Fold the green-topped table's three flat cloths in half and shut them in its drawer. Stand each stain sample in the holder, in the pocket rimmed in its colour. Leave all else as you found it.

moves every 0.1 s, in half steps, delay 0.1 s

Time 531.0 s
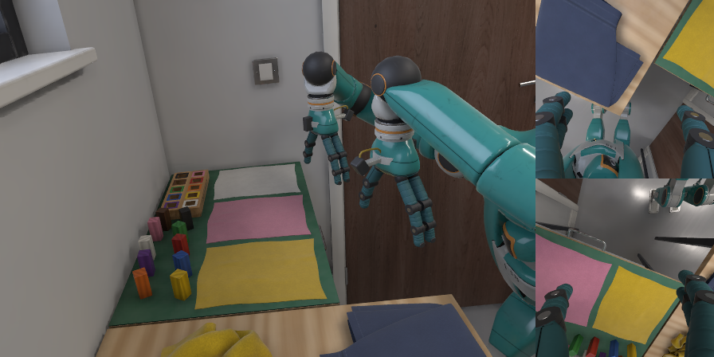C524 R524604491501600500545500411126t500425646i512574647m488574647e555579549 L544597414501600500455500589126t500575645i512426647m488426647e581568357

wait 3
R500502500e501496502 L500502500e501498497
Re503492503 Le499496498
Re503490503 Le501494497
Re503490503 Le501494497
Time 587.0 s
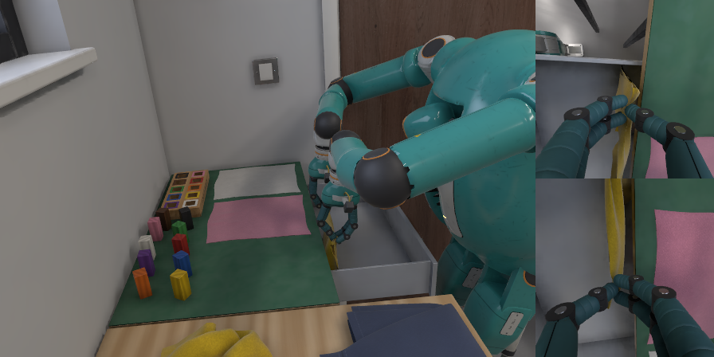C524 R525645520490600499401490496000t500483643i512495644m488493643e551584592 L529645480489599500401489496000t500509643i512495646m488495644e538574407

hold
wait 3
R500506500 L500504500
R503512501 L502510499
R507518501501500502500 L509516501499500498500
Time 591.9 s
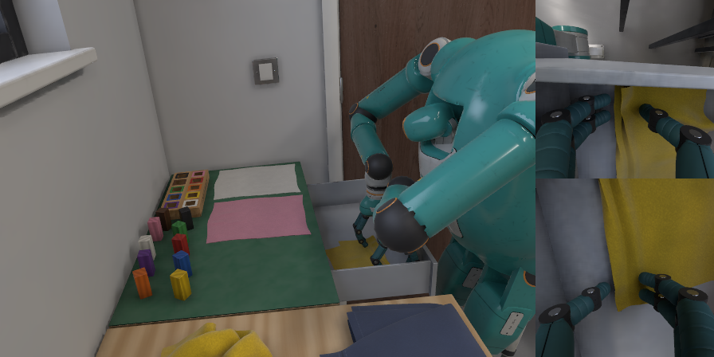C524 R561678521494600500400494495034t500474646i512525647m488525647e568605595 L565677481494600499400494495034t500526645i512475647m488475647e548600413

R503478501499500498500 L496478500
R502470499 L494470501499502498500
R499466498499500498500 L491464499501502497500
R489462500501500497500 L483462501501500497500
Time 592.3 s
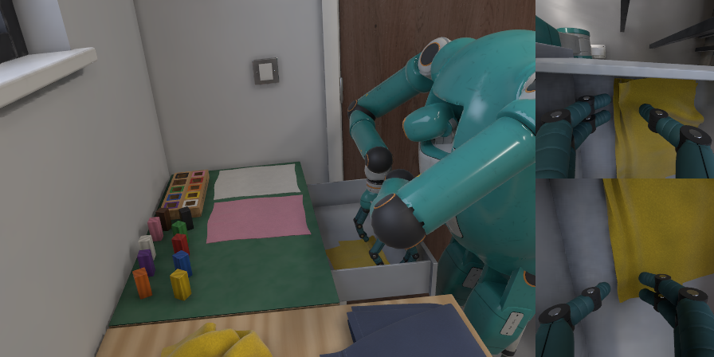C524 R562672521496600499400496495034t500474646i512525647m488525647e567603596 L564672482496600500400496496034t500526645i512475647m488475647e546597412

R480460500500500496500 L476460499
R472460496 L471462499501500497500
R469464498501500497500 L467462499501500497500e484464494
R464464498501500497500 L465464500498500496500
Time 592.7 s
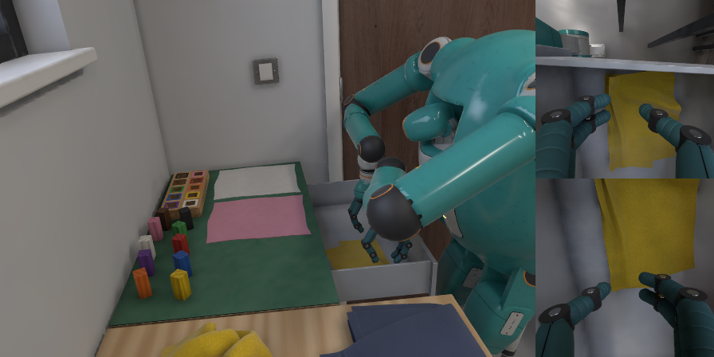C524 R557664521498600499400498495034t500474646i512525647m488525647e564599596 L559664481498600501400498496034t500526645i512475647m488475647e544592410

R465464500 L463464500
R470468500499500498500 L469468498499500498500
R474472500 L473472498501500497500
R478478499501502497500 L480478500
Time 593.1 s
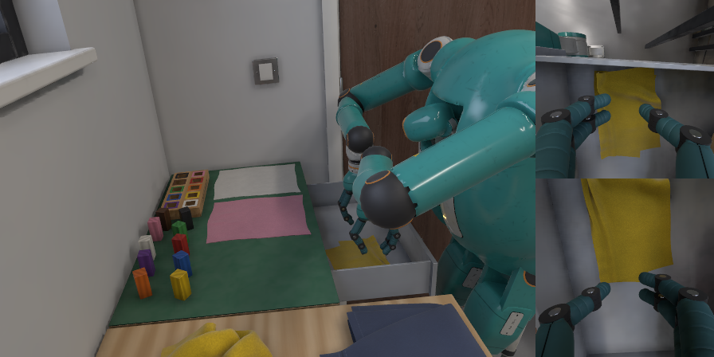C524 R550657521499600499400499495034t500474646i512525647m488525647e559594596 L552656481500600500400500496034t500526645i512475647m488475647e541585409

R482482499 L483484501
R488488498e491486499 L488490498
R494494501 L493492499
R497496499
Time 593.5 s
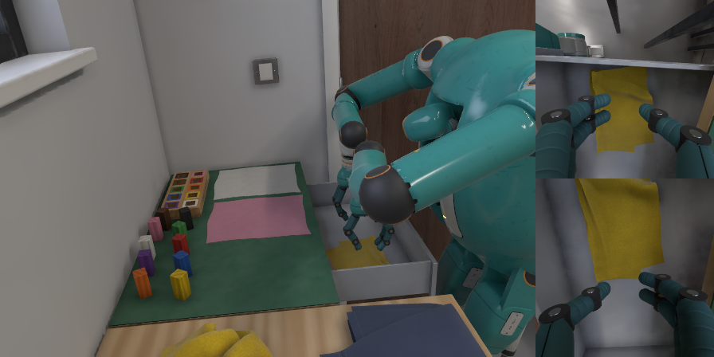C524 R547653521500600500400500496034t500474646i512525647m488525647e557591595 L549653481500600500400500496034t500526645i512475647m488475647e540582408

R500500500 L500500500
hold
hold
R500506500500498500500t500497500i500503500m500503500
R500510500
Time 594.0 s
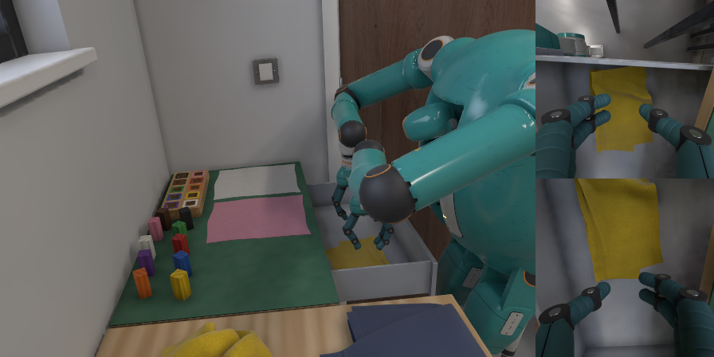C524 R547653521500600500400500496035t500474646i512525647m488525647e556591595 L548653481500600500400500496034t500526645i512475647m488475647e540581407

R503518501500498500500t500498500
R503522501500496500500
R503530501500496500500
R503536501498494501500
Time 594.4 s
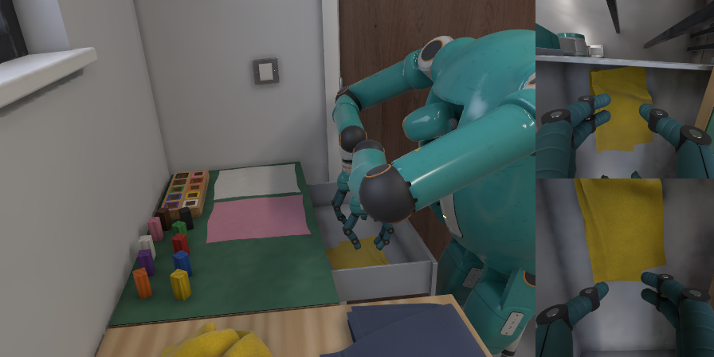C524 R547657521500600500400500493040t500471646i512528647m488528647e557592595 L549653481500600500400500496034t500526645i512475647m488475647e540581407

R503542501498494501500
R503544503501494502500
R502544504501494502500
R503544501500492500500
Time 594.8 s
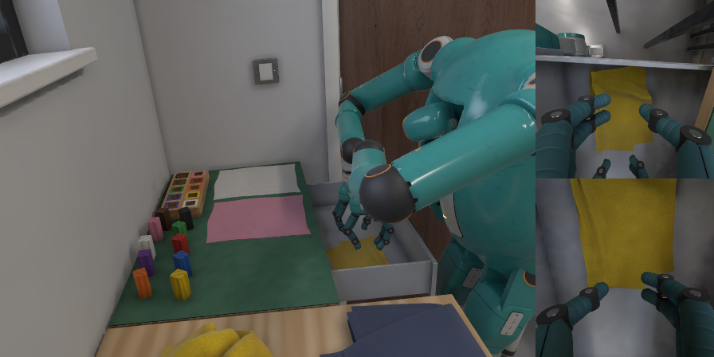C524 R548666521499600500401499489040t500471646i512528647m488528647e560596595 L549653481500600500400500496034t500526645i512475647m488475647e540581407

R503542501500494500500
R503538501500494500500
R501530502
R501522502499498503500
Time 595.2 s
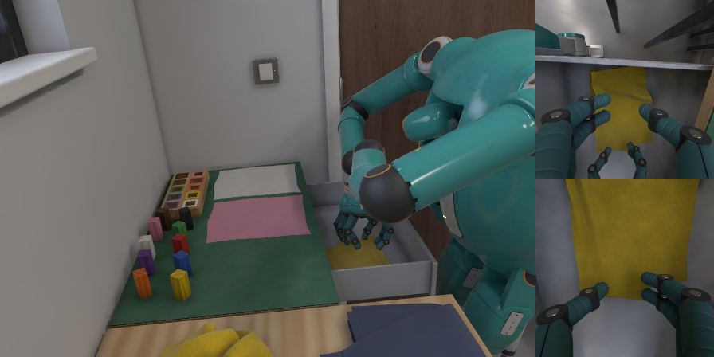C524 R548675522500600500401500484040t500471646i512528647m488528647e562599594 L549653481500600500400500496034t500526645i512475647m488475647e540581407

R503516501499498503500
R503510501500498500500
hold
R500502500
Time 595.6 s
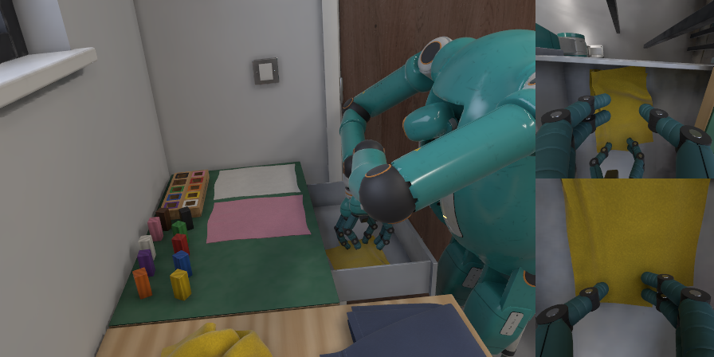C524 R548678522499600499401499483040t500471646i512528647m488528647e563601593 L549653481500600500400500496034t500526645i512475647m488475647e540581407

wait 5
R500502500
hold
R500502500
R500502500
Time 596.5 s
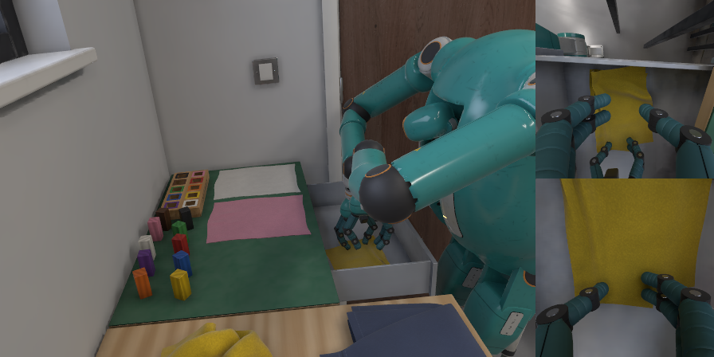C524 R548678522499600499401499483040t500471646i512528647m488528647e563601593 L549653481500600500400500496034t500526645i512475647m488475647e540581407

hold
R500502500
hold
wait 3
R504502500500502500500
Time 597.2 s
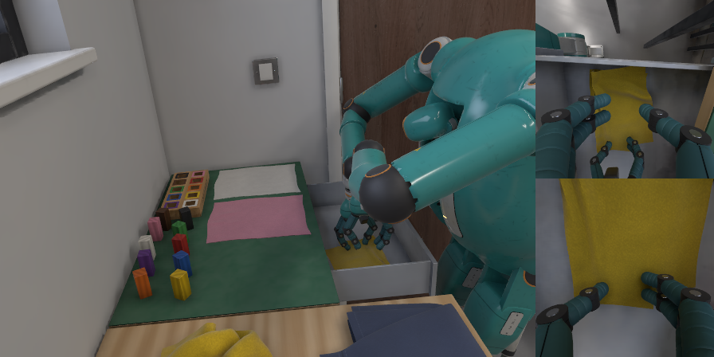C524 R548679522499600499401499483040t500471646i512528647m488528647e563601593 L549653481500600500400500496034t500526645i512475647m488475647e540581407

R508502503500504500500
R510502504500506500500
R510502504500506500500
R512502502500506500500
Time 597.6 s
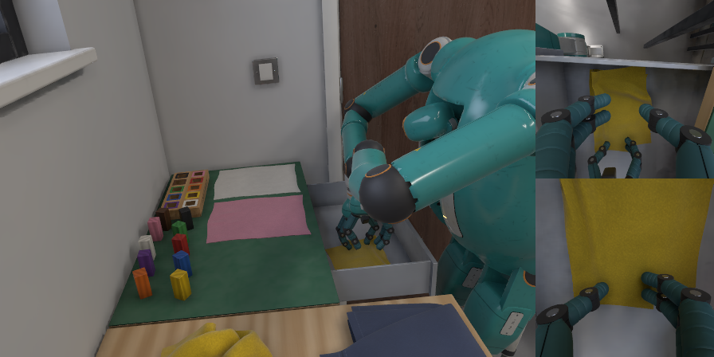C524 R550679522499600499401499486040t500471646i512528647m488528647e564602594 L549653481500600500400500496034t500526645i512475647m488475647e540581407

R512502502500506500500
R510502502500506500500i500499499m500499499
R506502504
Rt500499500
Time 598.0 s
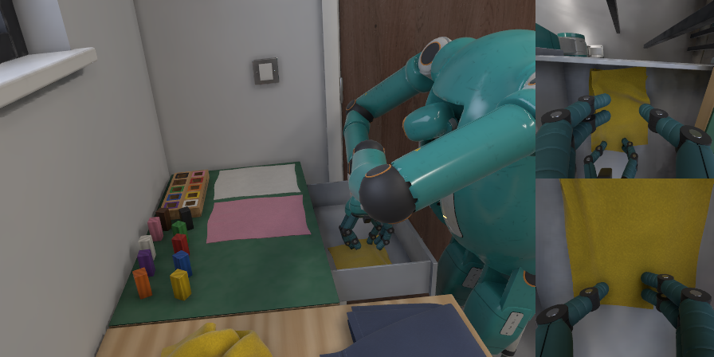C524 R552679523499600499400499491039t500471645i512528646m488528646e565603595 L549653481500600500400500496034t500526645i512475647m488475647e540581407

hold
Ri500501500
hold
R500498500t500504500i500496500m500496500
R500496500
R500492500t500505500
R497488499t500504500i500496500m500496500
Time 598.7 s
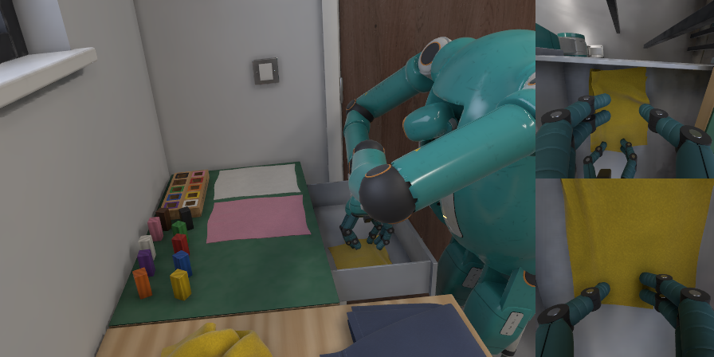C524 R552679523499600500400499491034t500474645i512525646m488525646e566602595 L549653481500600500400500496034t500526645i512475647m488475647e540581407

R492486497t500503499i500498500m500498500
R485488495500498500500t500510497i500493499m500493499
R479492492500496500500t500502500i500499500m500500501
R475498491500496500500t500507498i500495499m500495499
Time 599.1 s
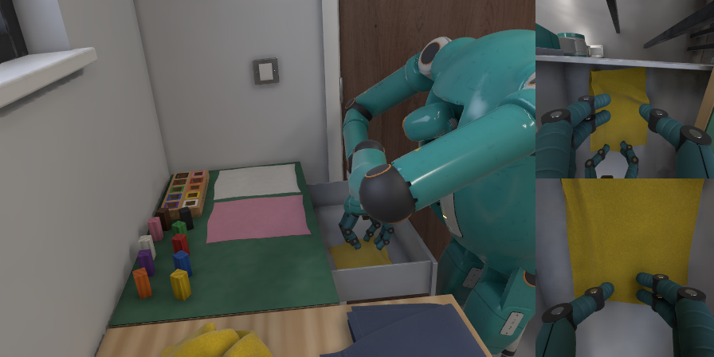C524 R551676523499600500400499490024t500480644i512521646m488521646e564601595 L549653481500600500400500496034t500526645i512475647m488475647e540581407

R473500492500496500500t500496502i500502501m500501501
R473500492500496500500
R473500492500496500500
R473500492500496500500
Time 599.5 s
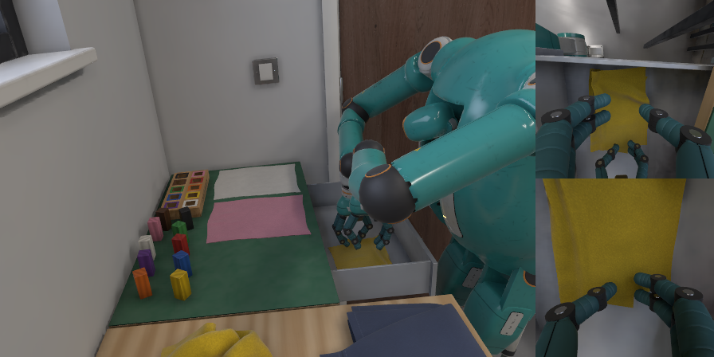C524 R546676521499600500401499487020t500482644i512519646m488519646e561601592 L549653481500600500400500496034t500526645i512475647m488475647e540581407

R472498490500496500500t500499500m500501500
R472498490500496500500
R475502493500496500500
R478504494501496502500
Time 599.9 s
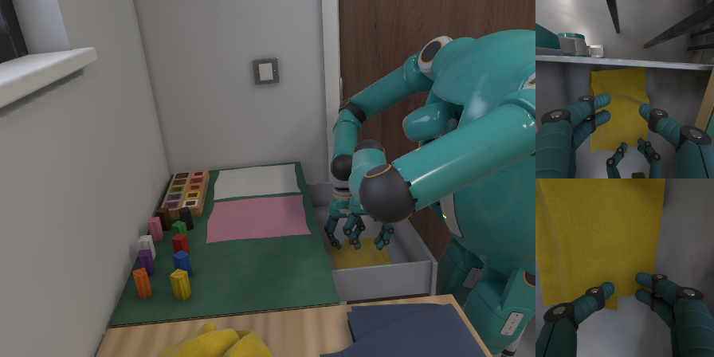C524 R539676519499600500401499484025t500478646i512521647m488521647e559600589 L549653481500600500400500496034t500526645i512475647m488475647e540581407

R482508494
R490510498500498500500
R497510499
R500510500
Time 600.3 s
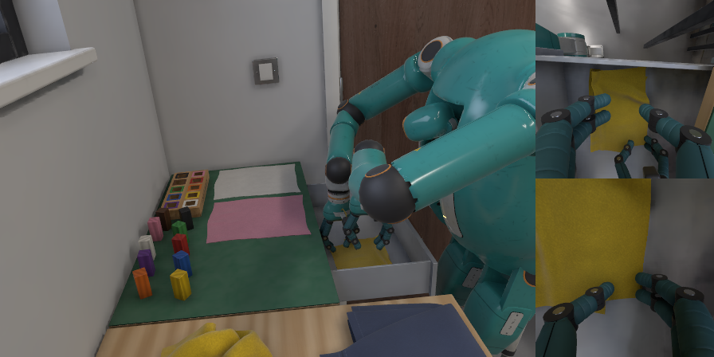C524 R536677518499600500402499482026t500478645i512521647m488521647e557601587 L549653481500600500400500496034t500526645i512475647m488475647e540581407

hold
hold
R500500500
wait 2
R500502500
R500504500
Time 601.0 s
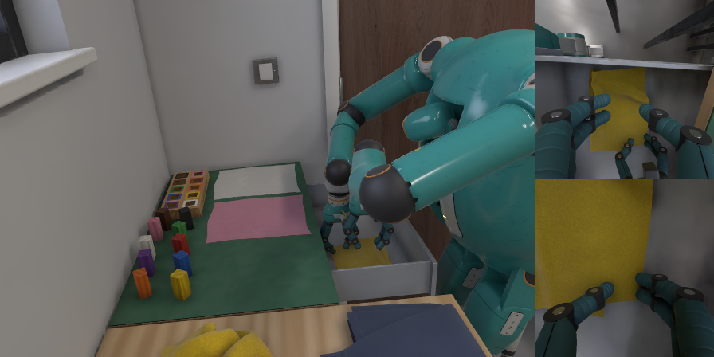C524 R535678518499600500402499482026t500478645i512521647m488521647e557601587 L549653481500600500400500496034t500526645i512475647m488475647e540581407

R500506500
hold
R500506500
hold
hold
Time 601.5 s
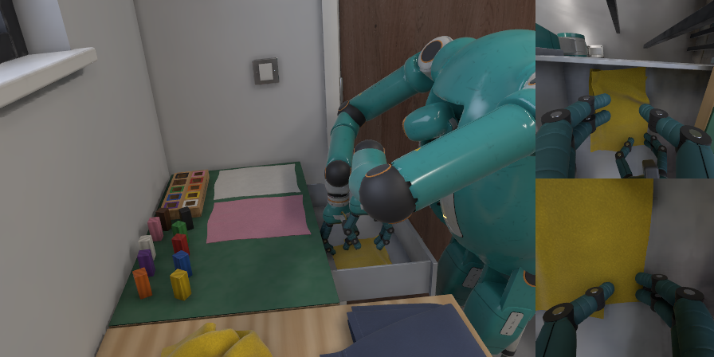C524 R535679518499600500402499482025t500479645i512521647m488521647e558602587 L549653481500600500400500496034t500526645i512475647m488475647e540581407

hold
Rt500499501
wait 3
Rt500498501
R500504500
R500504500502500499500
hold
hold
R501504502
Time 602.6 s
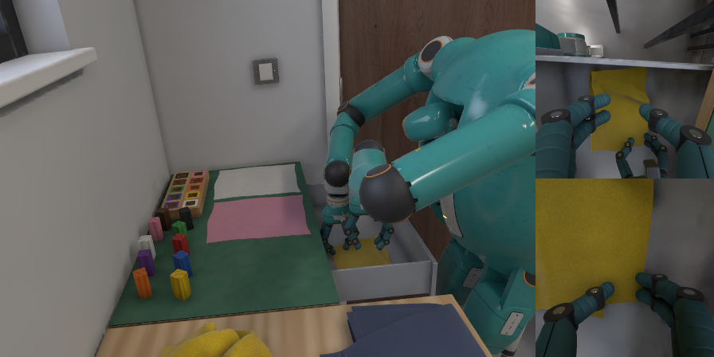C524 R535679517500600500402500482025t500478645i512521647m488521647e557602586 L549653481500600500400500496034t500526645i512475647m488475647e540581407

Rt500498501
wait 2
Rt500505500i500495500m500495500
hold
R500506500t500505500i500495500m500495500
Rt500505500i500495500m500495500
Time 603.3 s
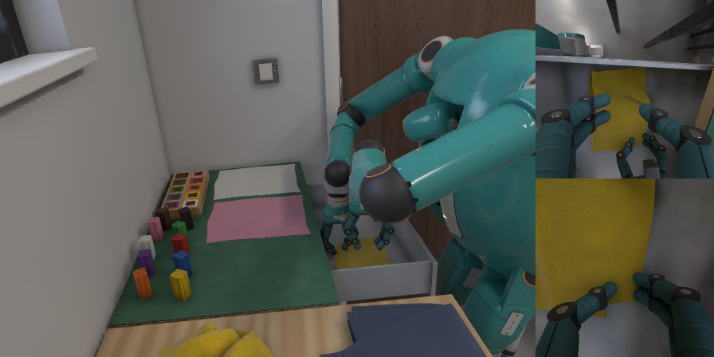C524 R536679518500600500402500482017t500483645i512517647m488517647e557602587 L549653481500600500400500496034t500526645i512475647m488475647e540581407

Rt500505500i500495500m500495500
Rt500504500i500495500m500495500
Rt500504500i500495500m500495500
Rt500504500i500496500m500495500
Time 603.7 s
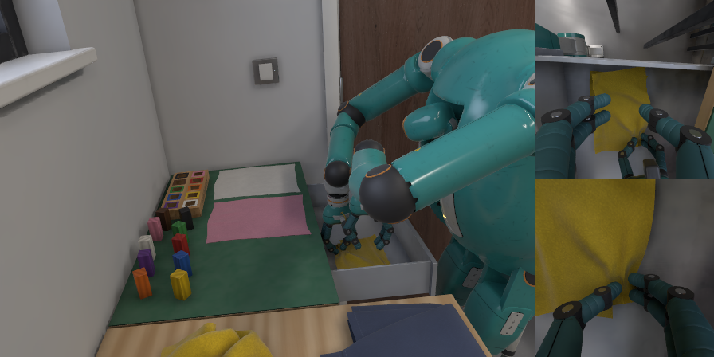C524 R535679517499600500402499482006t500488645i512512646m488512647e557602586 L549653481500600500400500496034t500526645i512475647m488475647e540581407

Rt500504500i500496500m500495500
Rt500504500i500496500m500495500
Ri500496500m500495500
R501506502t500504500i500495500m500495500
